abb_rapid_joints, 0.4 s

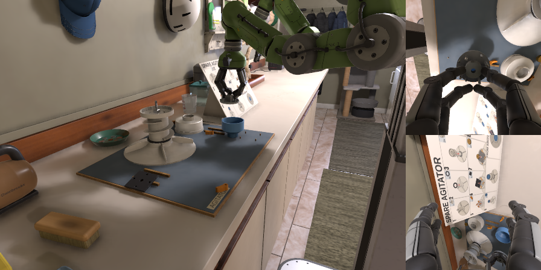R joints 17 -33 96 76 130 147 -71, 488 -288 1225, 47 0 -88, -88 1 -47, 126, tips 18 -74 147, 18 74 147, -18 74 147, -18 -74 147. L joints -30 -26 94 47 120 148 -24, 430 -4 1096, 5 -3 -100, 99 10 4, 25, tips 18 20 147, 18 -21 147, -18 -8 143, -18 8 143. Torso joints 840. Base. Camera 79 870 1299, 44 -82 -36, -89 -46 -3
T_ROB_R: MoveAbsJ [17.3,-32.5,95.6,76.3,129.6,146.8,-70.9], vmax, fine, tool0;
T_ROB_R: g_MoveTo 126.1;
T_ROB_R: Set_thumb [18.4,-73.9,146.7];
T_ROB_R: Set_index [18.4,73.7,146.7];
T_ROB_R: Set_middle [-18.4,73.7,146.7];
T_ROB_R: Set_ring [-18.4,-73.7,146.7];
T_ROB_L: MoveAbsJ [-30.0,-25.5,94.3,47.2,119.9,147.9,-24.4], vmax, fine, tool0;
T_ROB_L: g_MoveTo 24.8;
T_ROB_L: Set_thumb [18.1,20.0,147.1];
T_ROB_L: Set_index [18.4,-20.8,146.6];
T_ROB_L: Set_middle [-18.4,-7.8,142.6];
T_ROB_L: Set_ring [-18.4,8.1,142.6];
Set_torso [839.5];
Set_base [0.0,0.0,0.0];

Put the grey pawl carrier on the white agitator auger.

T_ROB_R: MoveAbsJ [17.3,-32.4,95.6,76.1,129.6,146.7,-70.9], vmax, fine, tool0;
T_ROB_R: Set_thumb [18.4,-73.8,146.7];
T_ROB_R: Set_index [18.4,73.6,146.7];
T_ROB_R: Set_middle [-18.4,73.6,146.7];
T_ROB_L: MoveAbsJ [-17.9,-12.9,91.1,40.7,117.5,150.4,-19.8], vmax, fine, tool0;
T_ROB_L: g_MoveTo 10.8;
T_ROB_L: Set_thumb [18.1,15.5,145.7];
T_ROB_L: Set_index [18.4,-15.7,145.4];
T_ROB_L: Set_middle [-18.4,-14.9,145.4];
T_ROB_L: Set_ring [-18.4,15.2,145.3];
Set_base [0.1,-0.1,0.0];
